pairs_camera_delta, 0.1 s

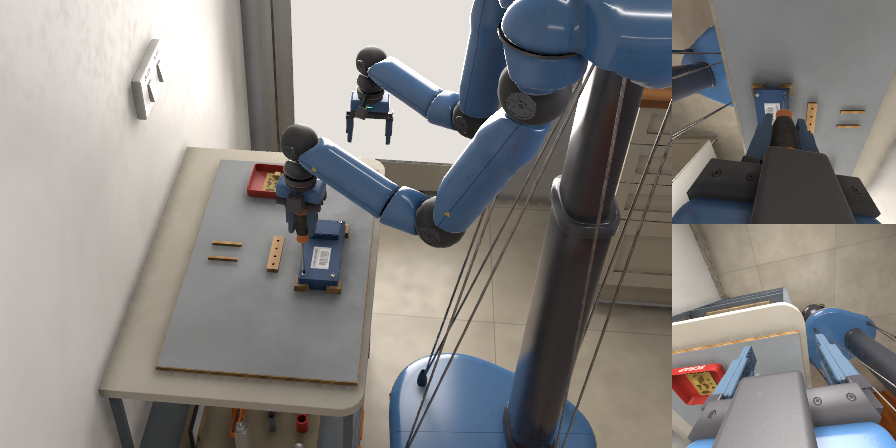R 85 -223 2285, 0 74 67, 100 7 -7, 86. L -71 6 1899, 0 74 67, -96 -19 22, 33. Base. Camera 1468, 0 -74 -67

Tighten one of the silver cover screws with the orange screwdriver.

R: position x=+0 y=+0 z=+0 rotation rx=-0.1 ry=+0.0 rz=+0.0 | L: position x=+0 y=+2 z=+2 rotation rx=+0.1 ry=+0.2 rz=+0.1 grip=-33 | base forward=+0 left=+0 turn_left=+0.0
